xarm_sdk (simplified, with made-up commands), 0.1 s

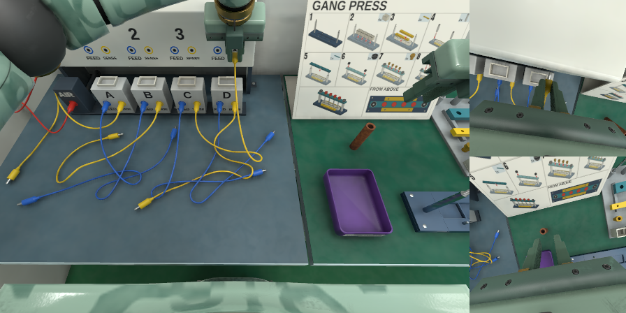R 466 -344 211, 34 0 -94, 0 -100 0, 26. L 623 0 183, 32 0 -95, -1 -100 0, 12. Base. Head 0 59. Camera 155 0 506, 51 0 -86, 0 -100 0
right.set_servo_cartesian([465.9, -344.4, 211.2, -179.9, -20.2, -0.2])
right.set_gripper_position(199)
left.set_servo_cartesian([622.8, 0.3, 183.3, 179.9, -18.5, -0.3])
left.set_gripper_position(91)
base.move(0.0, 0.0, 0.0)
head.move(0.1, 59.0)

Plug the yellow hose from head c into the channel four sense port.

right.set_servo_cartesian([465.5, -344.1, 211.3, -179.9, -20.2, -0.2])
left.set_servo_cartesian([631.2, 0.1, 183.8, 179.9, -18.6, -0.4])
left.set_gripper_position(0)
